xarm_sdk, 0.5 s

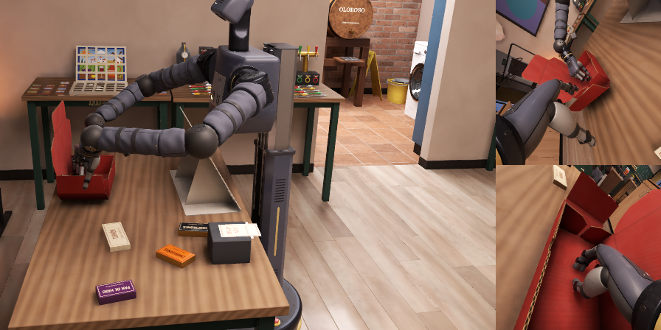R 555 -143 16, 1 3 -100, 46 89 3, 20, tips 11 33 122, 24 67 125, 6 69 125, -10 40 66, -21 39 60. L 579 136 150, 24 -24 -94, 18 96 -20, 96, tips 15 12 123, 23 -106 124, 6 -106 125, -10 -40 67, -21 -39 59. Base. Camera 679 1772 790, -34 -87 -35, -94 35 5
right.set_servo_cartesian([554.8, -142.6, 16.2, 178.4, -0.2, 152.3])
right.set_gripper_position(177)
right.move_thumb(11.0, 33.3, 121.7)
right.move_index(23.5, 67.3, 124.8)
right.move_middle(5.7, 69.4, 124.7)
right.move_ring(-9.7, 40.4, 65.9)
right.move_little(-21.2, 39.1, 59.7)
left.set_servo_cartesian([578.6, 135.7, 150.1, -167.8, 16.1, 173.1])
left.set_gripper_position(850)
left.move_thumb(15.2, 11.9, 123.0)
left.move_index(23.2, -105.5, 124.4)
left.move_middle(6.0, -106.1, 125.1)
left.move_ring(-10.1, -39.9, 66.8)
left.move_little(-21.1, -38.6, 59.5)
base.move(0.0, 0.0, 0.0)

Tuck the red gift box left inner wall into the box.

right.set_servo_cartesian([551.9, -147.8, 0.1, 180.0, -0.4, 152.6])
right.set_gripper_position(341)
right.move_thumb(16.4, 19.1, 124.9)
right.move_index(23.7, 73.2, 126.8)
right.move_middle(7.0, 74.3, 126.2)
right.move_ring(-9.7, 40.4, 66.0)
right.move_little(-21.0, 39.1, 59.8)
left.set_servo_cartesian([587.6, 147.5, 103.8, -158.7, 16.2, 173.3])
left.set_gripper_position(483)
left.move_thumb(15.4, -17.0, 124.3)
left.move_index(24.0, -83.3, 125.2)
left.move_middle(5.9, -82.7, 125.1)
left.move_ring(-10.1, -40.0, 66.5)
left.move_little(-20.7, -38.4, 59.6)
base.move(-0.1, 0.0, 0.0)
